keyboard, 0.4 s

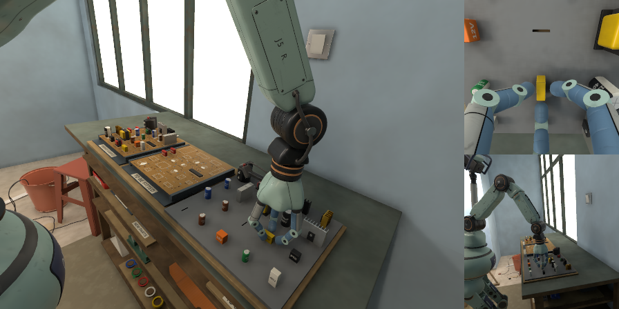R 120 351 366, 0 100 0, 96 0 29, 23, tips 0 -19 147, 18 10 147, -17 9 147. Base. Camera 1197, 4 42 91, 100 -9 0

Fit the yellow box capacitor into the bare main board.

> f3 x3 thumb 0 1 0 index -2 -1 0 middle 3 -1 0
